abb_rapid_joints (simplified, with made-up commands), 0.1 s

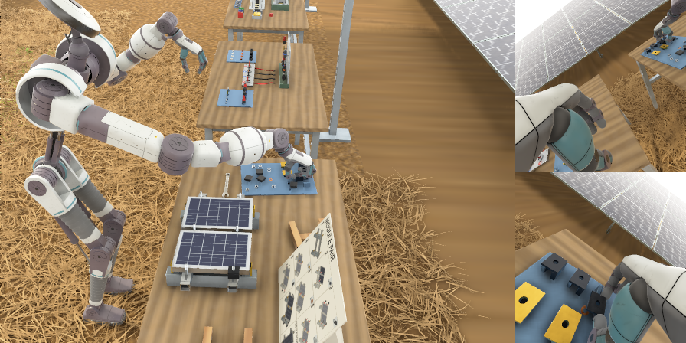R joints 90 14 -80 54 47 -53 44, 970 -13 22, 0 1 -100, 100 9 0, 16, tips 24 32 133, 26 83 135, 8 54 85. L joints 4 56 49 133 69 -96 14, 444 524 290, 0 1 -100, -100 0 0, 40, tips 21 -28 153, 33 -89 155, 9 -88 155. Torso joints 503. Base. Camera 807 -1739 1232, -1 83 -56, 100 3 2
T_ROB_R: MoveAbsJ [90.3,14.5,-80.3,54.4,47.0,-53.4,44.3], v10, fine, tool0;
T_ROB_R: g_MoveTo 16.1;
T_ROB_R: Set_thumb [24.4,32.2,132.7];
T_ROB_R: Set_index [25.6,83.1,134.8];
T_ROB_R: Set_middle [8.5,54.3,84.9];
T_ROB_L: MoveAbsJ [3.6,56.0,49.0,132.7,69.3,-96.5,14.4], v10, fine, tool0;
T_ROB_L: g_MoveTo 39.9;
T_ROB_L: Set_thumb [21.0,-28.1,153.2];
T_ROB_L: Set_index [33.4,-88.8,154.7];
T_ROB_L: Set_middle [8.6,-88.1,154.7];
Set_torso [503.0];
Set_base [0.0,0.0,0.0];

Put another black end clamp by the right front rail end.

T_ROB_R: g_MoveTo 1.1;
T_ROB_R: Set_thumb [24.5,38.1,130.5];
T_ROB_R: Set_index [26.7,75.0,132.1];
T_ROB_R: Set_middle [8.5,54.2,82.2];
T_ROB_L: g_MoveTo 39.7;
T_ROB_L: Set_thumb [21.1,-28.2,153.2];
T_ROB_L: Set_index [33.4,-89.0,154.8];
Set_base [0.0,-0.2,0.0];
